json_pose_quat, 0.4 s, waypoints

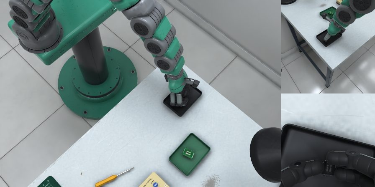R 671 -17 858, 40 2 -92, 31 -94 11, 7, tips 0 -14 130, 12 6 129, -12 15 130. L 444 191 1142, 57 -52 -64, -67 -74 0, 126, tips 0 75 145, 12 -74 147, -12 -74 147. Camera 884 -450 1963, -29 28 -92, 71 70 -1
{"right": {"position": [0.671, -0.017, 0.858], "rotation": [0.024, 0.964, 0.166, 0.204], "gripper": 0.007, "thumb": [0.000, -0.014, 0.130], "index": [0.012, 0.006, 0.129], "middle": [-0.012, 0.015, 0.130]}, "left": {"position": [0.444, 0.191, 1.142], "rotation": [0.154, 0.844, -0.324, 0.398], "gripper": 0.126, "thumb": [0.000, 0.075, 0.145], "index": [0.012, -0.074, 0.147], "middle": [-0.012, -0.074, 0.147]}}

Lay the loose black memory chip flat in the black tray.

{"right": {"thumb": [0.000, -0.015, 0.130], "index": [0.012, 0.006, 0.130], "middle": [-0.012, 0.016, 0.130]}}
